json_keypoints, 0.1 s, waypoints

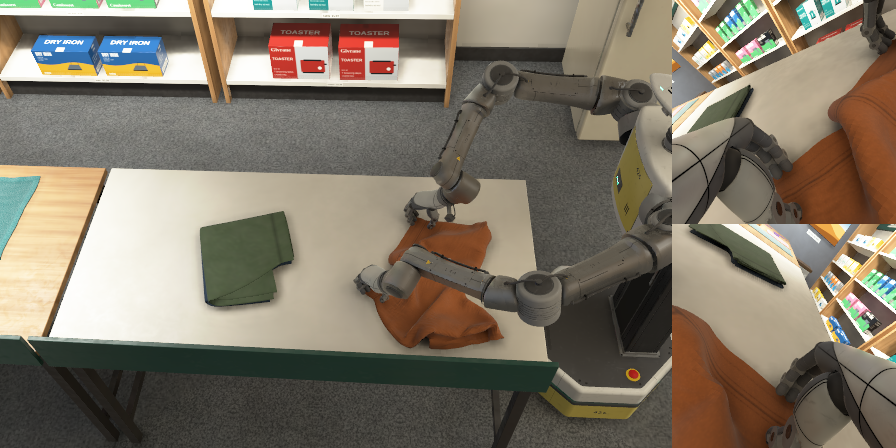R 684 -18 20, 0 0 -100, 92 -38 0, 38, tips 14 24 135, 24 78 135, 7 78 136, -11 78 131. L 816 238 18, 0 -1 -100, -70 71 -1, 37, tips 14 -24 134, 25 -77 136, 7 -77 135, -11 -78 131. Base. Camera 794 1270 1693, 7 -60 -79, -100 -7 -4
{"right": {"points": [684.4, -17.5, 140.1, 657.8, -6.9, 20.0, 711.0, -28.7, 20.1], "thumb": [14.2, 24.1, 134.6], "index": [24.5, 77.7, 135.4], "middle": [6.6, 77.9, 135.5], "ring": [-11.2, 78.0, 131.4]}, "left": {"points": [815.9, 238.5, 138.1, 796.3, 258.2, 17.9, 836.4, 217.5, 18.3], "thumb": [14.2, -23.9, 134.1], "index": [24.6, -77.1, 135.6], "middle": [6.6, -77.2, 135.5], "ring": [-11.3, -78.2, 131.2]}, "base": [0.0, 0.0, 0.000]}

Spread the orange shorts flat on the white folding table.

{"right": {"points": [684.0, -18.0, 138.4, 657.7, -6.8, 18.3, 710.8, -29.2, 18.4], "thumb": [14.6, 23.8, 134.6], "index": [24.4, 78.1, 135.6], "middle": [6.5, 78.1, 135.6]}, "left": {"points": [815.8, 238.4, 134.0, 795.9, 258.3, 13.9, 836.0, 217.4, 14.1], "thumb": [14.6, -23.6, 134.7], "index": [24.4, -77.4, 135.7], "middle": [6.6, -77.6, 135.8], "ring": [-11.4, -78.2, 131.2]}, "base": [0.9, 0.7, 0.000]}
